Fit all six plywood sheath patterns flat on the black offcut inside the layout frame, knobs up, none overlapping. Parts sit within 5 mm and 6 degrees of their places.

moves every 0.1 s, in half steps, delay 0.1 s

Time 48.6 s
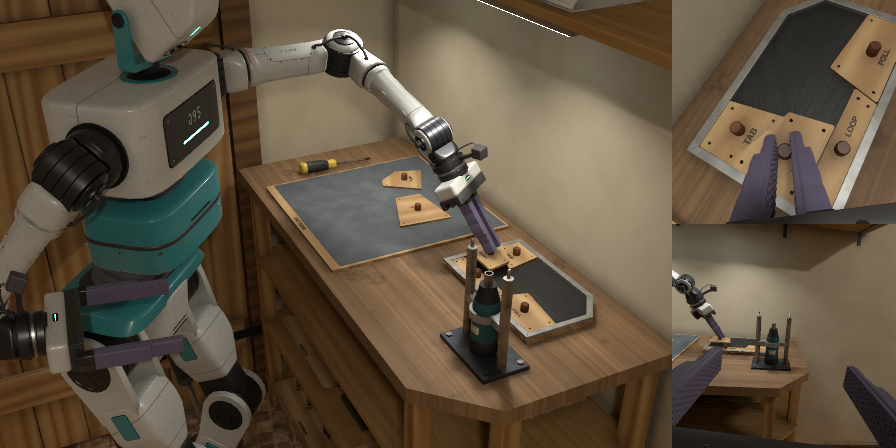C529 R436671492595507532531506405128e342695533 L575721610546585473449501414014e499636682

hold
L500502500
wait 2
L500502500
L500506500
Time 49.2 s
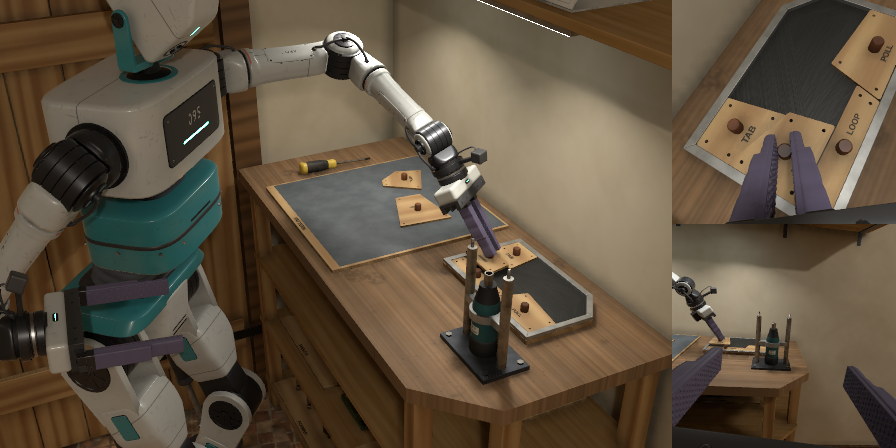C529 R436671492595507532531506405128e342695533 L575722611546585473449501414014e499637682

L500508500
L500508500
L500508500
L500506500
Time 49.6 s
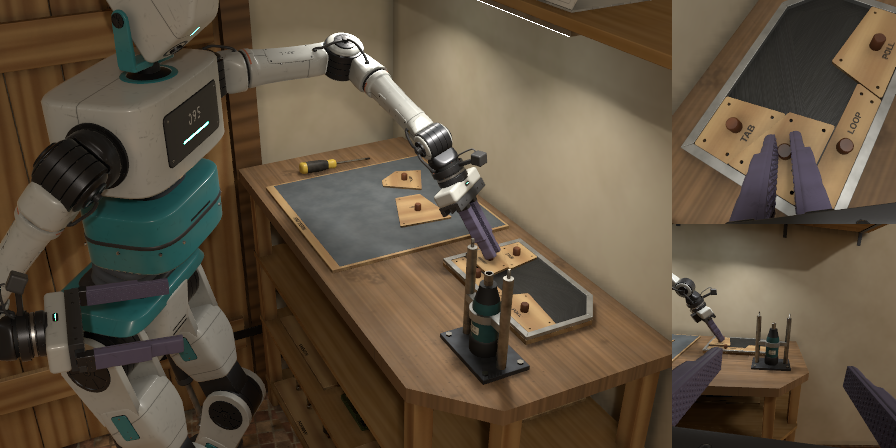C529 R436671492595507532531506405128e342695533 L575723611546585473449501414014e499637681

L500506500500498500500
L500504500
L500504500
hold
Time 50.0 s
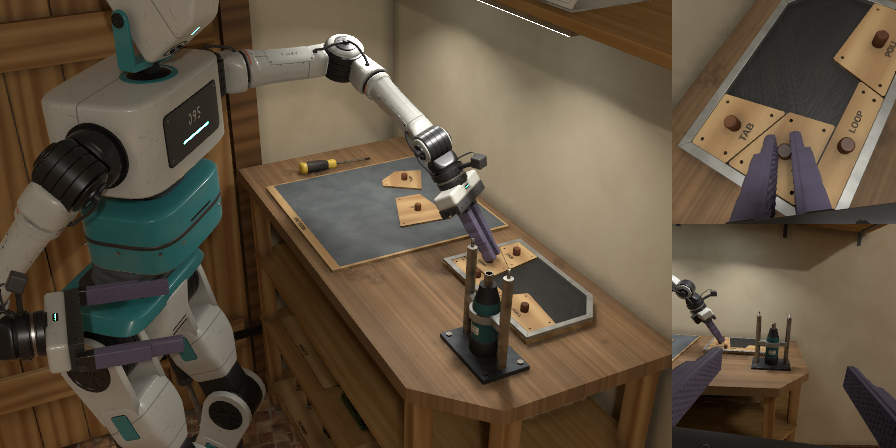C529 R436671492595507532531506405128e342695533 L575725611546585473449501414014e499638681

hold
L500500500500500500526
hold
hold
hold
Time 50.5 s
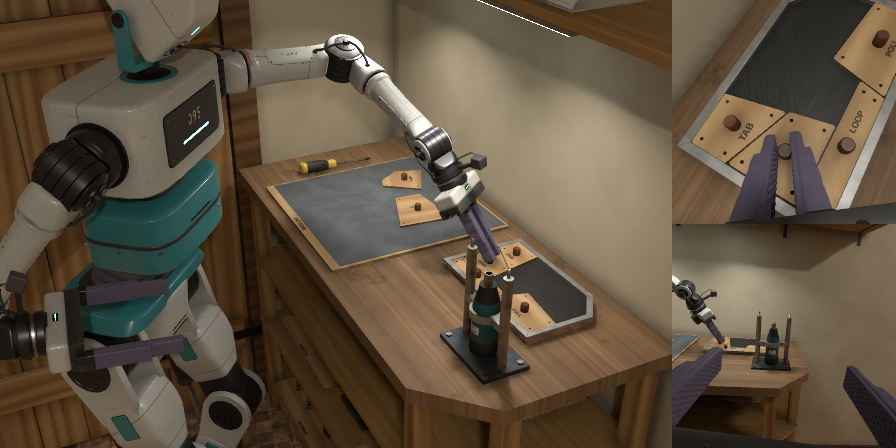C529 R436671492595507532531506405128e342695533 L575725611546585473449500414033e499638681

hold
hold
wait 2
L497490501
L495476504500502500500
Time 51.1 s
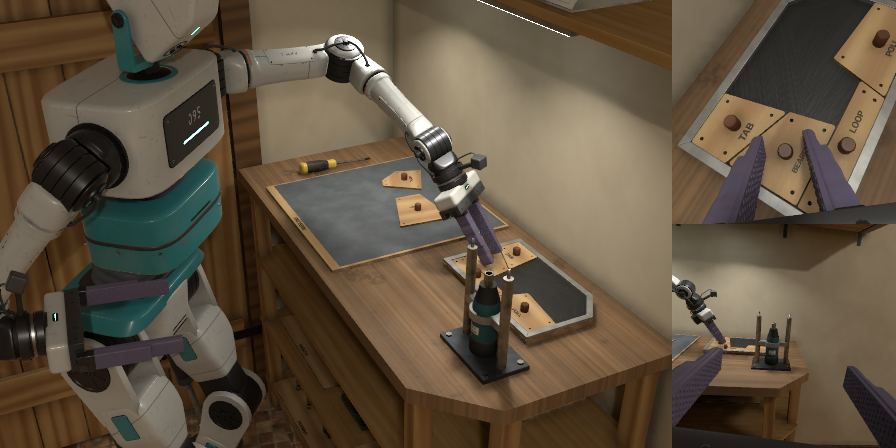C529 R436671492595507532531506405128e342695533 L575724611546585473449501414040e499638681

L489458512501508498500
L481448526500514500500
L471448550498524499500
L461458573498532499500e447486583
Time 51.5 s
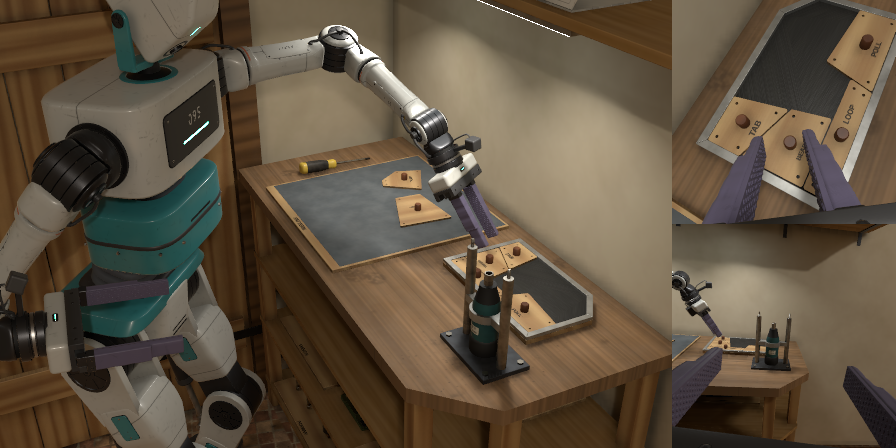C529 R436671492595507532531506405128e342695533 L571714617544584468440501420040e494634692

L457472587498536499500e436494585
L455484593498538499500
L454494597497538501500
L454498597497538501500
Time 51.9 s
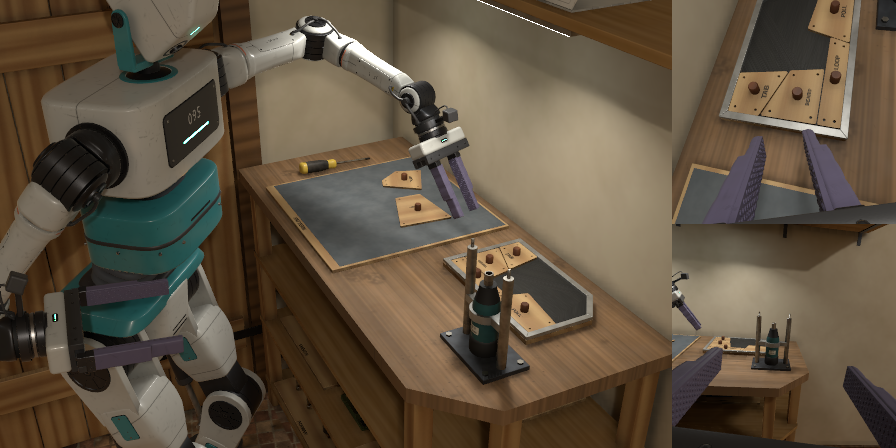C529 R436671492595507532531506405128e342695533 L561709637535583456421501439040e479634709

L456502598497538501500
L456504598497538501500
L456506598498538499500
L456508598498538499500
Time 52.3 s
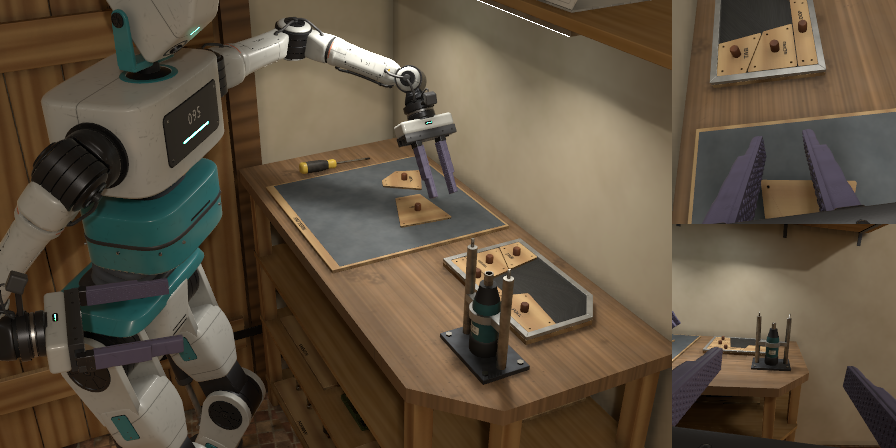C529 R436671492595507532531506405128e342695533 L551710659521582447407501464040e468637718

L457510589497536501500
L462512578499532502500
L469514561500526500500
L477516545500520500500
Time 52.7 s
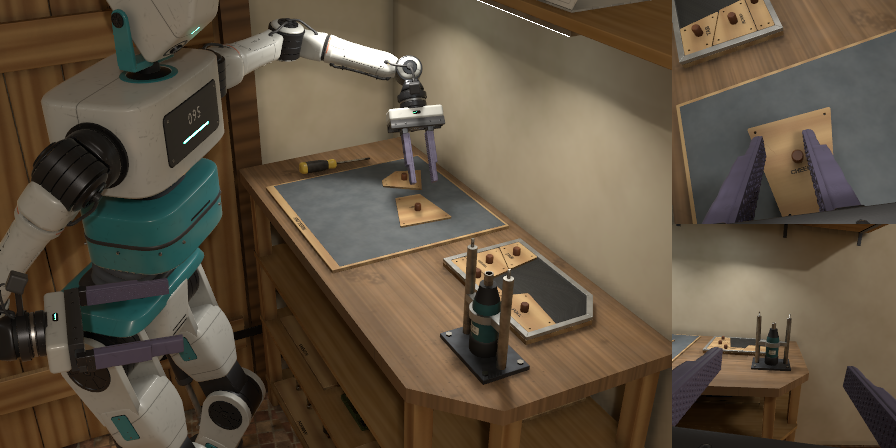C529 R436671492595507532531506405128e342695533 L543712677507581442401500487040e466638719

L486518524500512500500
L492518504500508500500
L497512498
hold
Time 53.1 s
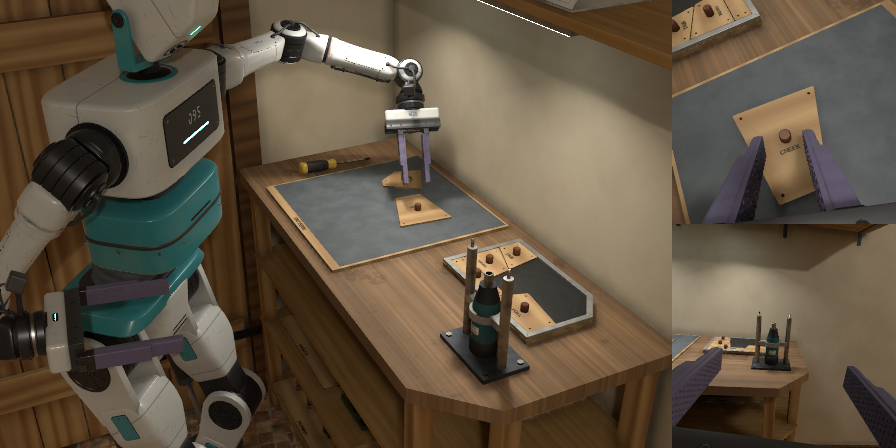C529 R436671492595507532531506405128e342695533 L541716679503581441400500494040e467639718

hold
hold
L501508496
L502518489
L503530481
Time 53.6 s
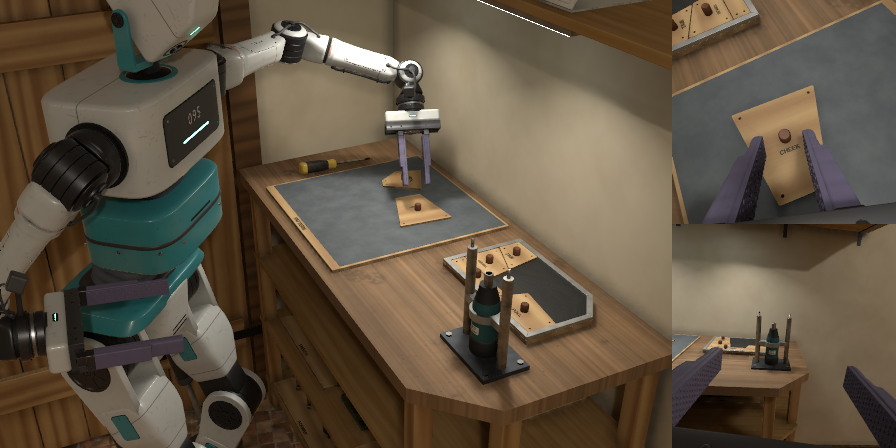C529 R436671492595507532531506405128e342695533 L541717679503581441400500494040e468639718

L502536475502500501500
L502534475
L502528479
L501520488
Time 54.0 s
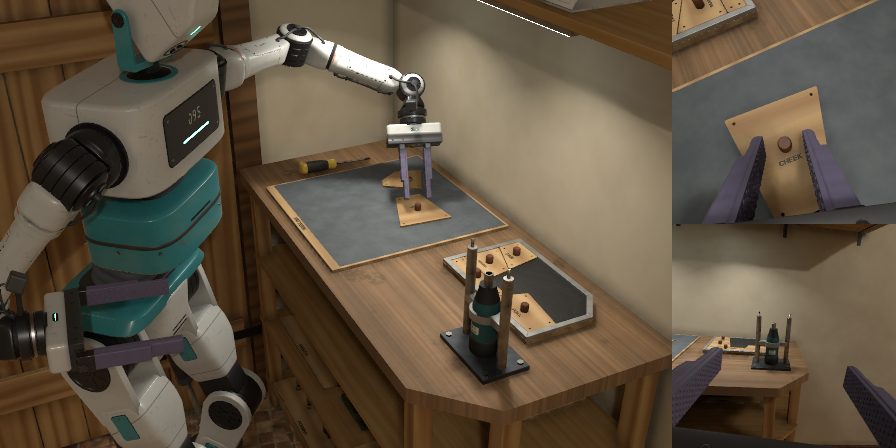C529 R436671492595507532531506405128e342695533 L542724674503581442400500494040e470641716

L500512493
hold
hold
L500500500500500500460
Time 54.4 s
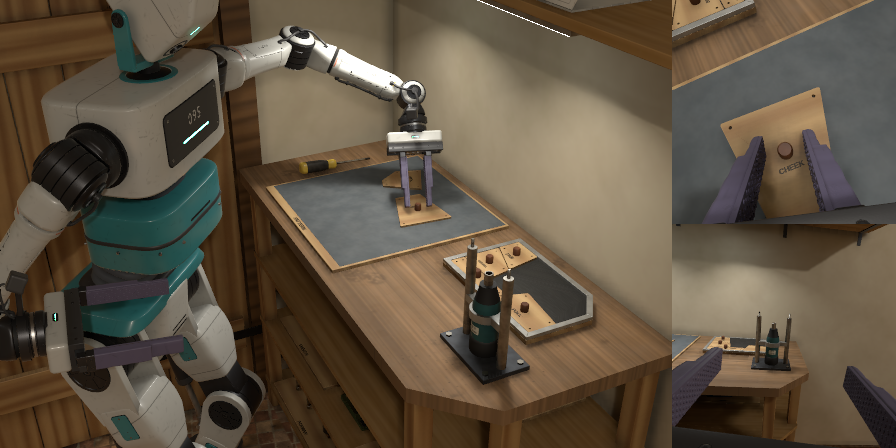C529 R436671492595507532531506405128e342695533 L542726672503581442400500494040e471642715

hold
hold
hold
hold
hold
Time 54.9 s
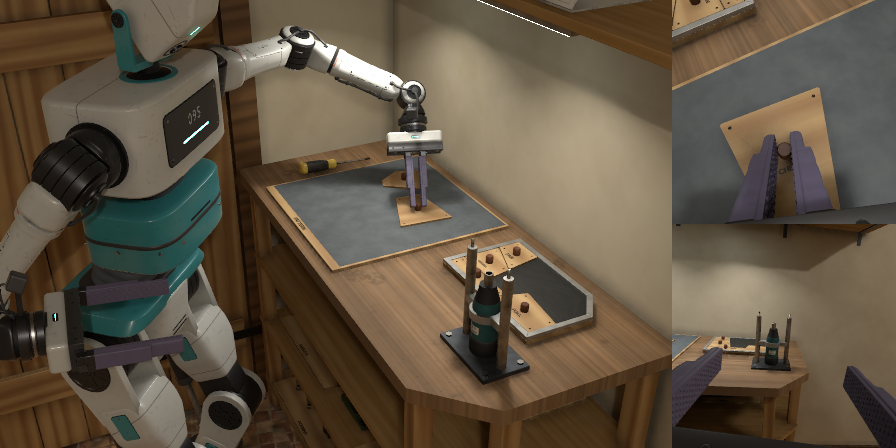C529 R436671492595507532531506405128e342695533 L542726672503581442400500494014e471642715

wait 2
L500488500
L500476500
L504460498500496500500
L509446489498488499500
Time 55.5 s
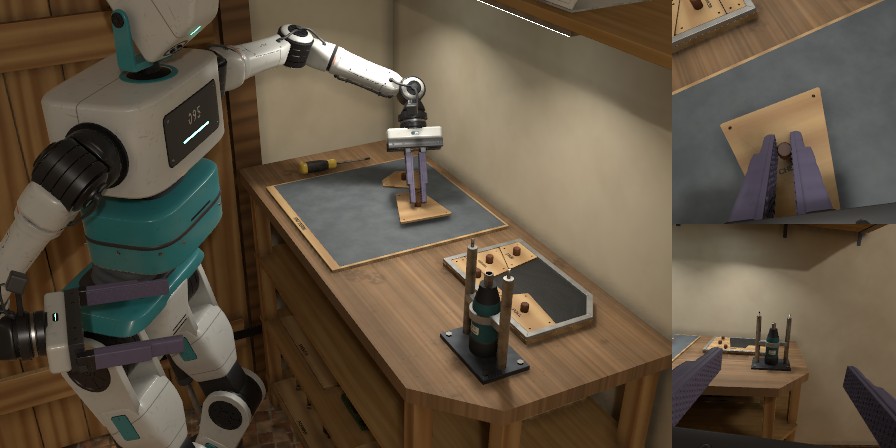C529 R436671492595507532531506405128e342695533 L542721672504581442400500493015e469640717

L518444473500478500500
L528450458500468500500
L538460446500464500500
L544470438498462499500e508488498
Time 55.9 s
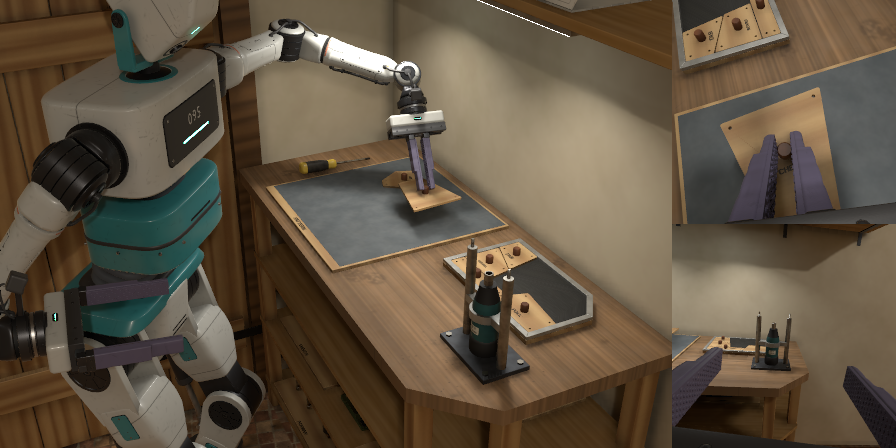C529 R436671492595507532531506405128e342695533 L548710664517582445404500471015e466638719

L545480436500462500500e520488492
L545486436500462500500e526492486
L543492435500462500500e532494481
L543494435498462499500e537492474
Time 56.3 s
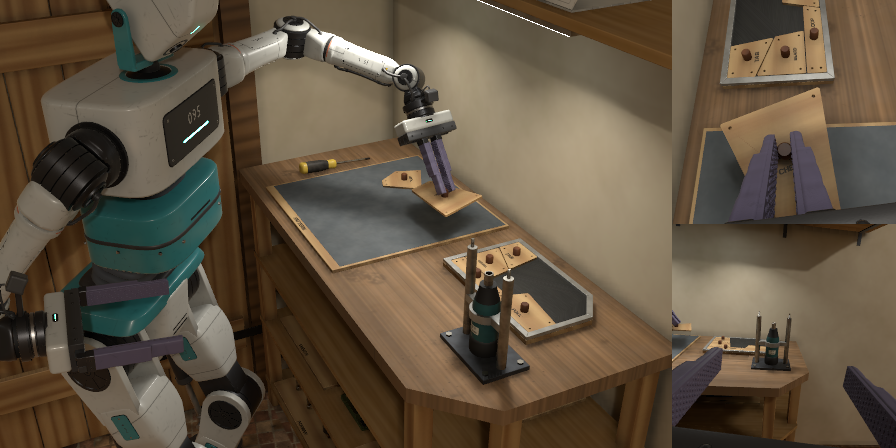C529 R436671492595507532531506405128e342695533 L558707649532582452416500445015e471635715

Re502500501 L545496436498462499500e544488467
L545498436500462500500
L543498435500460500500
L543498435498460499500
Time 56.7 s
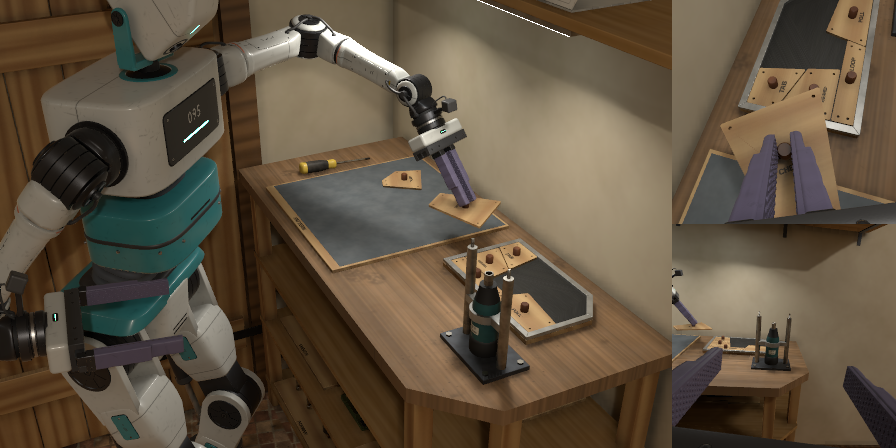C529 R436671492595507532531506405128e342695533 L568707634544582463436500423015e482633707

L544498438498462499500
L544498438500462500500
L542500437500460500500
L542502437500460500500e553496410
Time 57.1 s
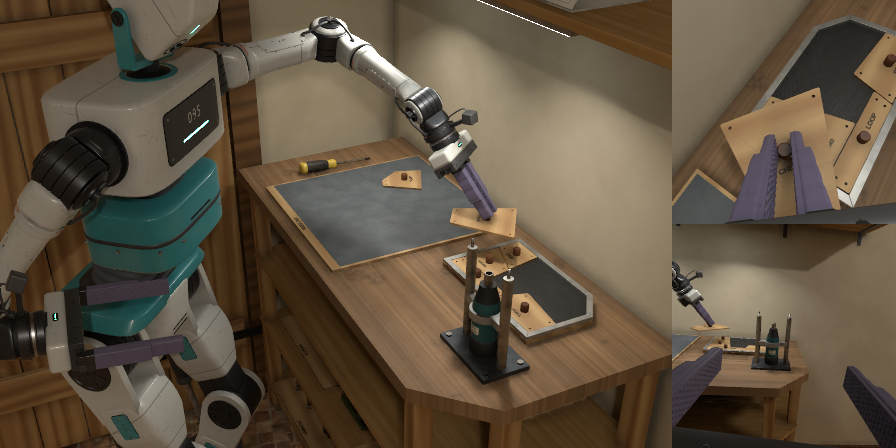C529 R436671492595507532531506405128e342695533 L577706620553581477460500408015e494631691

Re497502498 L541506438500462500500e547496404
L540508440498462499500
L539512442498462499500
L535516444500464500500
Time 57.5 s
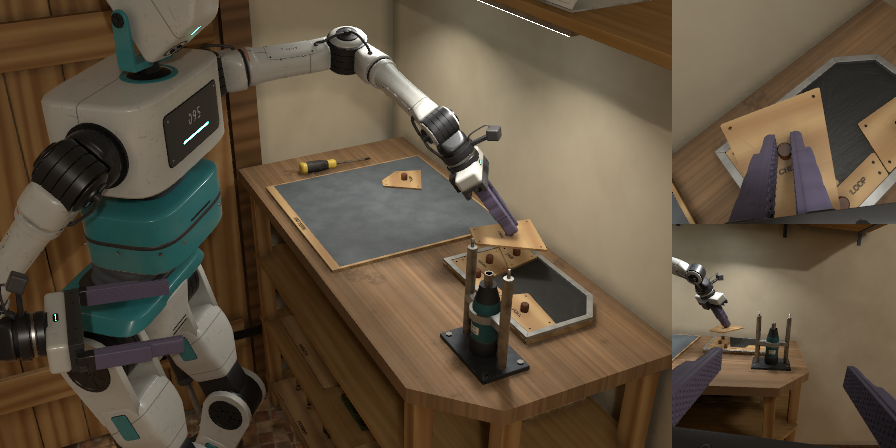C529 R436671492595507532531506405128e341695533 L586708606558581493489499401015e503632668

L529520452500468500500
L527524460500472500500
L520530470501478498500
L514532478499482497500
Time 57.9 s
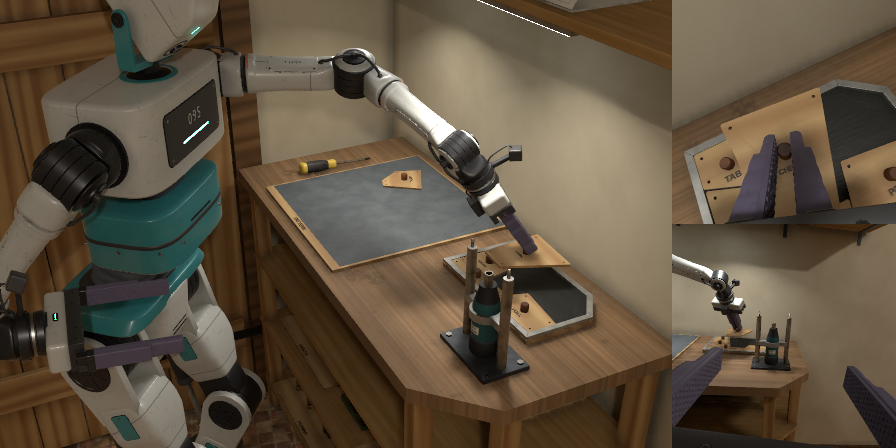C529 R436671492595507532531506405128e341695533 L592714597558582506510500401015e505638647

L509534487498490499500
L504534493
L502526497500500500500
L501516498
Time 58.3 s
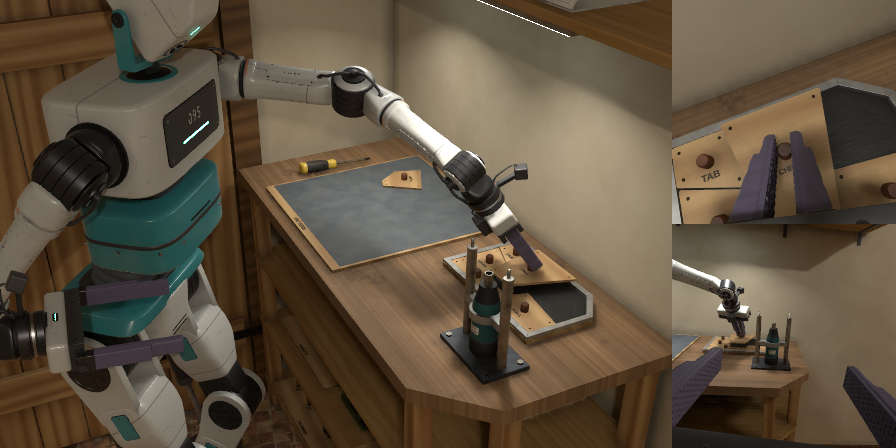C529 R436671492595507532531506405128e341695533 L593721595558581508515499401015e504644640

L498508499
hold
hold
hold
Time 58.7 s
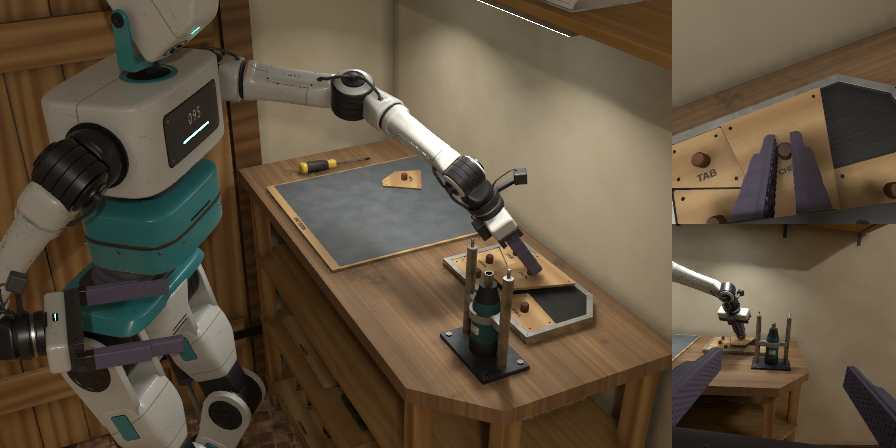C529 R436671492595507532531506405128e341695533 L593722595558581508515499401015e504644640

L502502501503500499500
L504504501
L503506499
L502506501
L500506500
